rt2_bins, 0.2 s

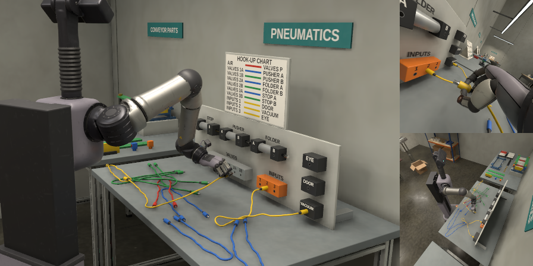R 456 -337 957, 28 -52 -81, -42 -82 38, 2, tips 13 28 90, 15 48 92, 5 37 53, -8 36 46. Base. Camera -957 -1048 1488, 84 49 -23, 51 -86 1

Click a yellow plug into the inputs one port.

0 143 113 107 129 137 116 255 128 128 128 128 128 128 128 128 128 128 128 128 128 128 128
